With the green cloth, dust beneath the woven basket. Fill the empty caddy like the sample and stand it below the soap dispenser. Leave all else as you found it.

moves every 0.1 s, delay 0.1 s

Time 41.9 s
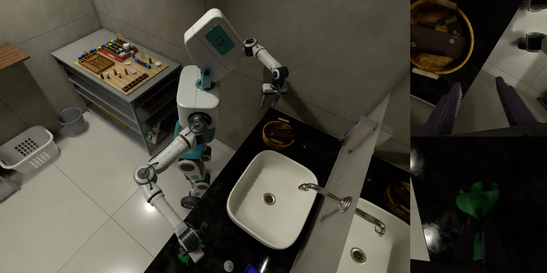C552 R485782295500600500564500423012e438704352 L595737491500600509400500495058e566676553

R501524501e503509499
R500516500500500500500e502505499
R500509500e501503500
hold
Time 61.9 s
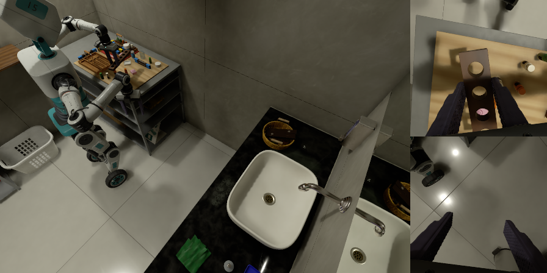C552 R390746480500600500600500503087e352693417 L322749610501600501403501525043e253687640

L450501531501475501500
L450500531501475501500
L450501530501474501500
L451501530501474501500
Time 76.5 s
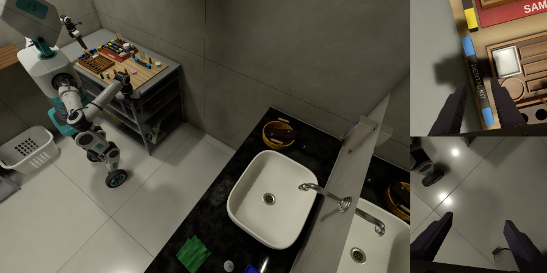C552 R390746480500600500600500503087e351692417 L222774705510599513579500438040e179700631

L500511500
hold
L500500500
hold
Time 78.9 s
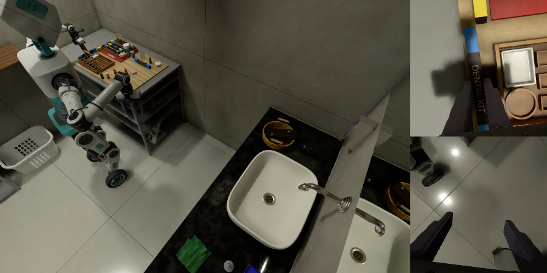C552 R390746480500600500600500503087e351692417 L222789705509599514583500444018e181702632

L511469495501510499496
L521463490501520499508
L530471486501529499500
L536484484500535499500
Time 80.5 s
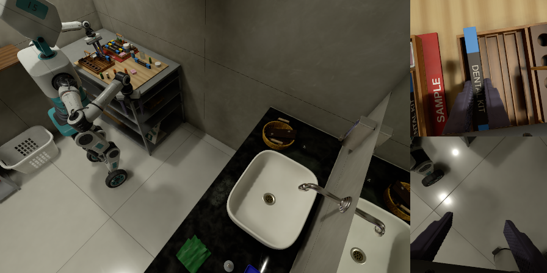C552 R390746480500600500600500503087e351693417 L268779682521596485442500419018e199701642

hold
L500500500
hold
L500504500500500501500
L500507500
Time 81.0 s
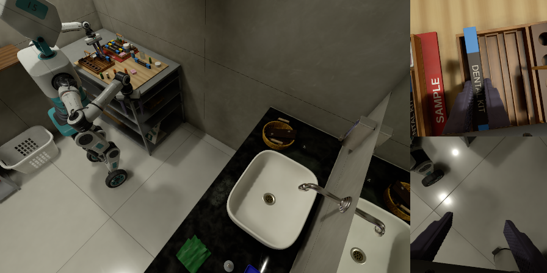C552 R390746480500600500600500503087e351693417 L268780682521596485442500418018e199701642

L500508500
L500507500
L498507501
L497507502
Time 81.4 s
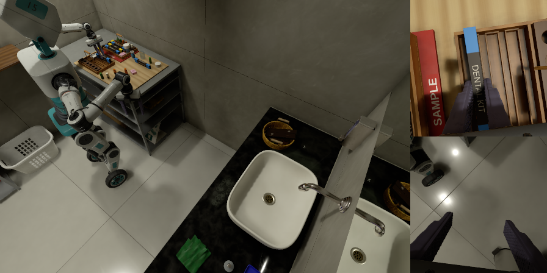C552 R390746480500600500600500503087e351693417 L268783682521597485442500419018e200702642

L498506501501501502500
L500506500503501504500
L501506499504500505500
L502505499503500504500
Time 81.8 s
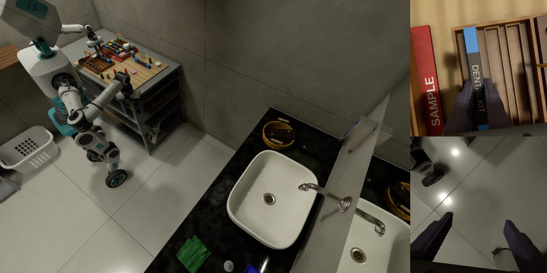C552 R390746480500600500600500503087e351693417 L267786683517598488441500419018e201703642

L502503500
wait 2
L499500500500500500510
hold
L500500500
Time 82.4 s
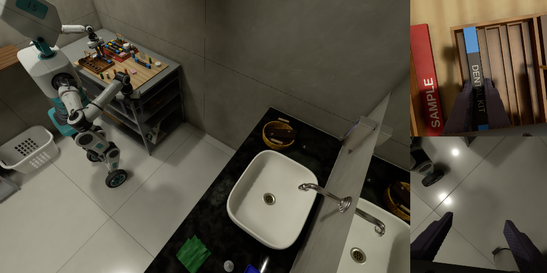C552 R390746480500600500600500503087e351693417 L268787682514598489441500419018e202703643

hold
hold
hold
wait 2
L500493500
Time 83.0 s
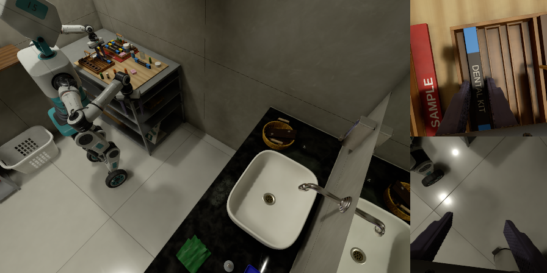C552 R390746480500600500600500503087e351693417 L268787682514598489441500419028e202703643

L500483499
L501468495501500501500
L502457488501500502503
L505459474502500504500
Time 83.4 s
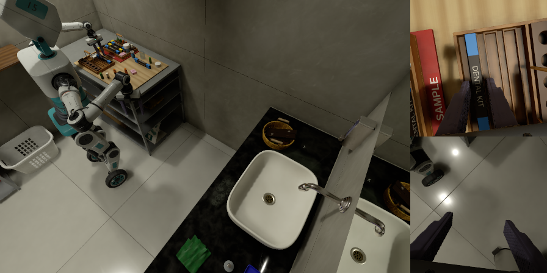C552 R390746480500600500600500503087e351693417 L268777681513599490441500419028e200701642

L508469461504500506505
L510483451505500507500
L510494447504500507500e501493500
L510500445504500507500
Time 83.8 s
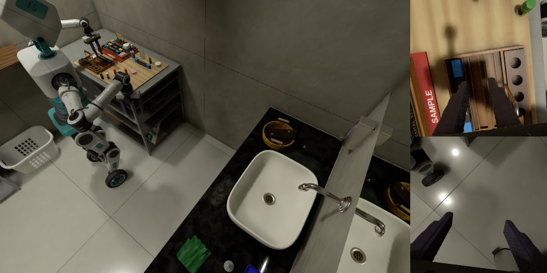C552 R390746480500600500600500503087e351693417 L271766663505600497442500419033e197697641

L511501444505500508505
L511501445505500508500
L511502446504499508500
L510507449504499507500e539494509
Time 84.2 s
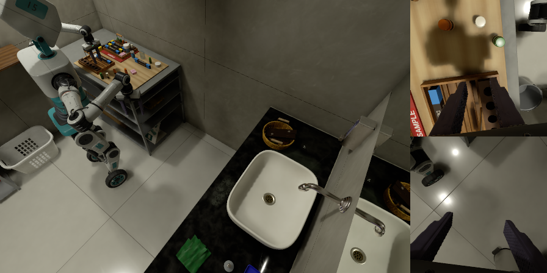C552 R390746480500600500600500503087e351693417 L276766639493600506442501419038e204695643

Re500501500 L508512456503500506500
L505516473501500503500
L502517490500500501503
L500510499
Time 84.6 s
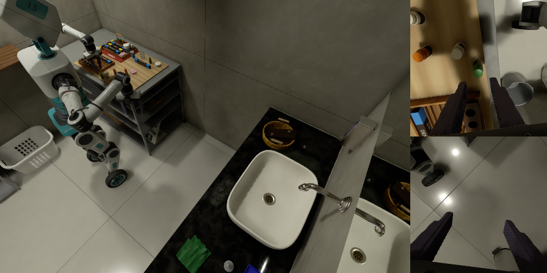C552 R390747480500600500600500502087e351693417 L279771623486598510442500419038e220694646

L500503500
hold
hold
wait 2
L501509500
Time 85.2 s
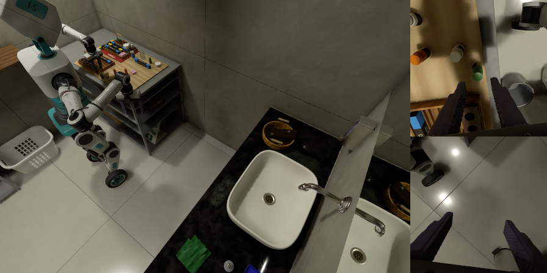C552 R390746480500600500600500503087e351693417 L279773623486598510442500419041e220695646

L502518499
L501521499
L500519500
L500512500
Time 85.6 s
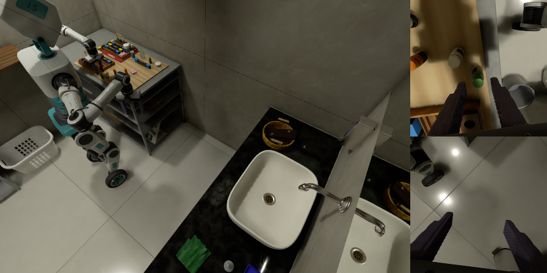C552 R390746480500600500600500503087e351693417 L279779623486598510442500419041e222698646

hold
hold
L500499500500500500475
hold
hold
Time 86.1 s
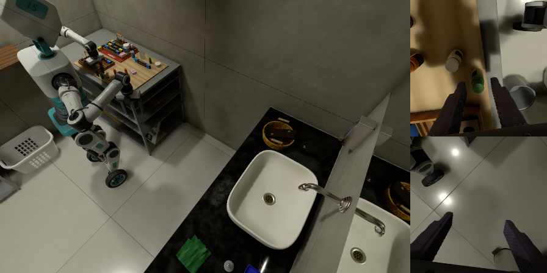C552 R390746480500600500600500503087e351693417 L279782623486598510442500419041e222699646

hold
hold
hold
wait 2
L500491500
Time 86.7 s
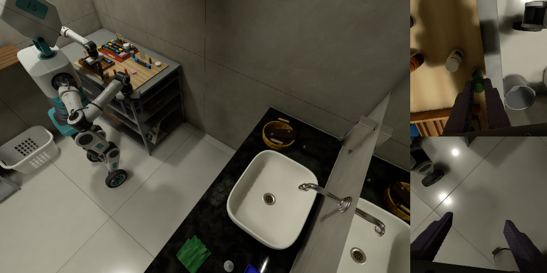C552 R390746480500600500600500503087e351693417 L279782623486598510442500419018e222699646

L500480501e496487500
L496465506
L490455513
L479462527
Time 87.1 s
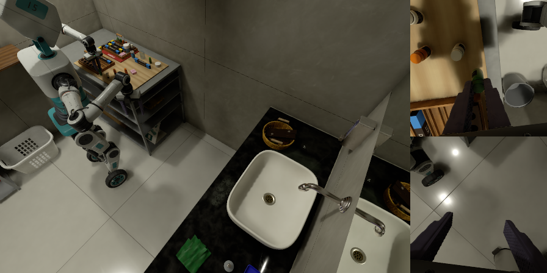C552 R390746480500600500600500503087e351693417 L278771625486598510442500419018e220695646

L469477540
L465495545
L468508541
L480517526
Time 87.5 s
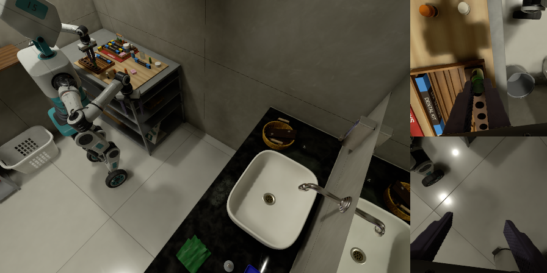C552 R390746480500600500600500503087e351693417 L265763642486599510442500419018e202693642

L493519510
L499512502
hold
hold
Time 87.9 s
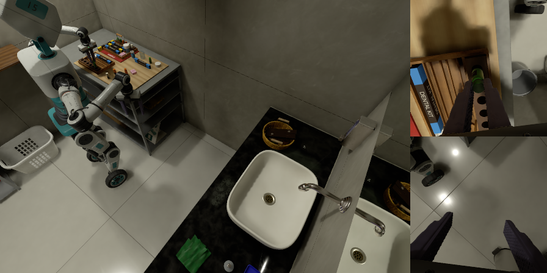C552 R390746480500600500600500502087e351693417 L262769646486598510442500419018e196696641

L500504500
L500508501
L500509500499500500500
L501510500
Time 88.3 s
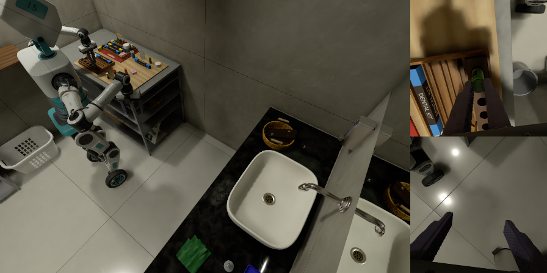C552 R390746480500600500600500503087e351693417 L261771646486598510442500419018e196697641

L501513500
L500516500
L499517500e501502500
L500516500e503501501
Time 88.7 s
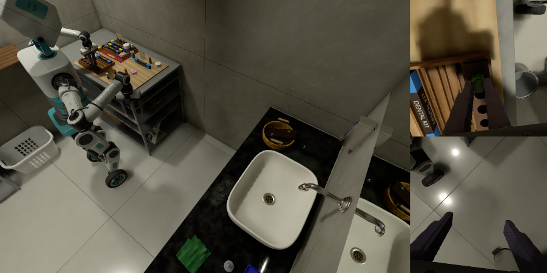C552 R390746480500600500600500503087e351693417 L262777646486599509442499419018e197698641

L500510500e500499500
L500503500e499500500
hold
hold
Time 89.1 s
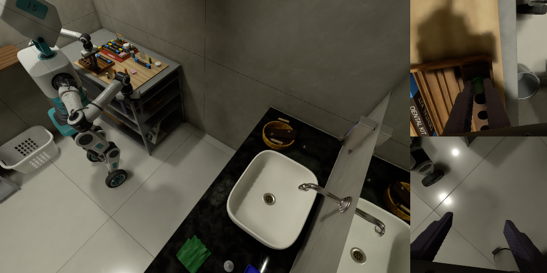C552 R390746480500600500600500503087e351693417 L262781646486599509442499419018e198698641

L500500500500500500512
hold
hold
hold
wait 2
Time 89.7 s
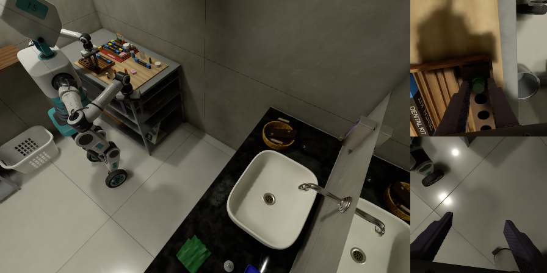C552 R390746480500600500600500503087e352693417 L262781646486599509442499419030e198698641

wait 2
L500493500
L502484500500501500500
L511472499500505500500
L522466498500510500503
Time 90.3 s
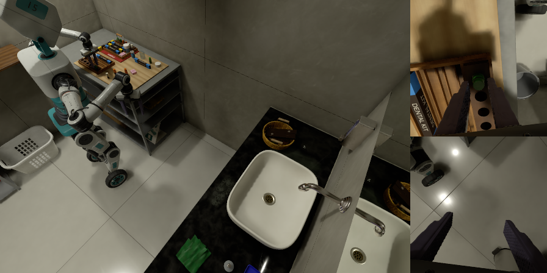C552 R390746480500600500600500503087e352693417 L262777646486599509441499419030e197698641

L537473496500517500500
L549484495500522500505
L556493495500525500500
L557499494500526500507e550493506
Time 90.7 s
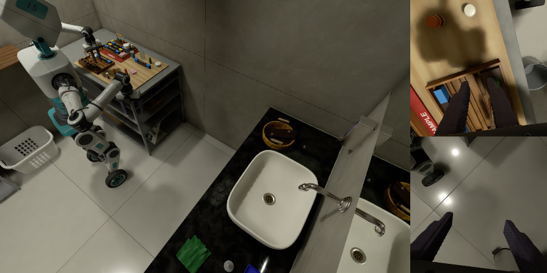C552 R390746480500600500600500503087e352693417 L277766645489599513424499435030e210694645

L557501493500526500500e551494502
L557500494501526499500e547497499
L557501494501527499500e547499495
L556502494500526499503
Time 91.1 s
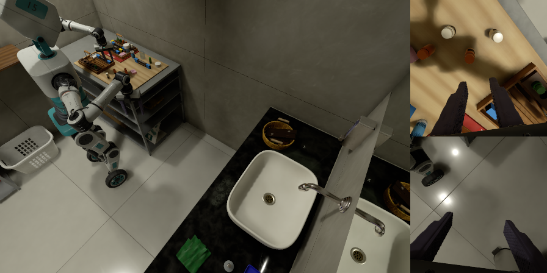C552 R390746480500600500600500503087e351693417 L302766642494599516405499470037e233691646

L553507494500524499500
L545512495500520499500
L526517497500512499500
L509516500
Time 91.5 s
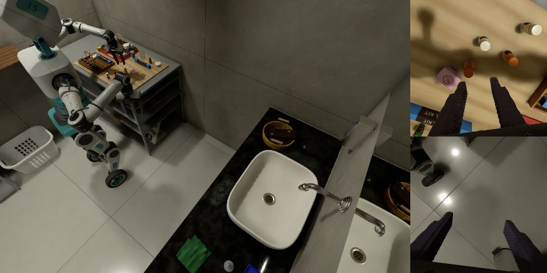C552 R390746480500600500600500502087e352694417 L325769639500599517400499506040e252693642

L500510501
hold
hold
hold
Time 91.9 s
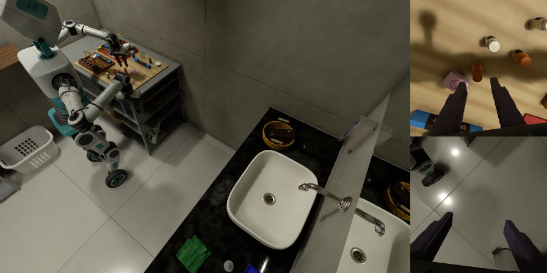C552 R390746480500600500600500503087e352694417 L327773639501599517400500510040e253696641

L500509500
L501518500501501500500
L501522500
L501519500500500499500
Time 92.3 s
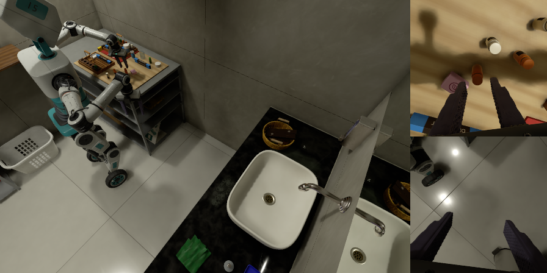C552 R390746480500600500600500503087e352694417 L327777639501598517401499510040e254697641

L500512500
hold
hold
L499500500500500500476
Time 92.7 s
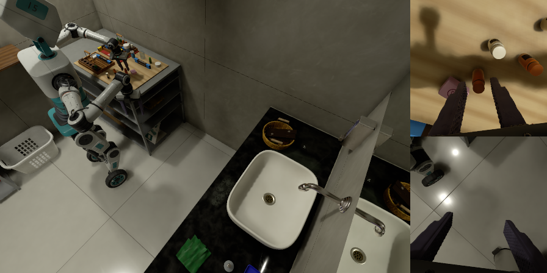C552 R390746480500600500600500503087e352694417 L328782639502598517401500510040e254700641

hold
hold
hold
hold
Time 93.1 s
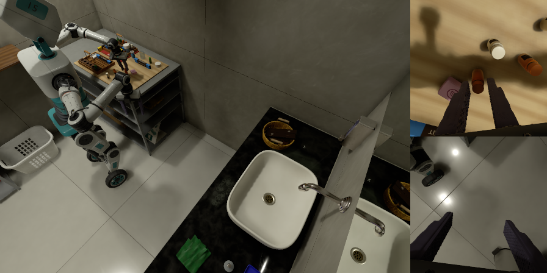C552 R390746480500600500600500503087e352694417 L327782639502598517401500510019e254700641

hold
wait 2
L500491500
L500481500
L501465500
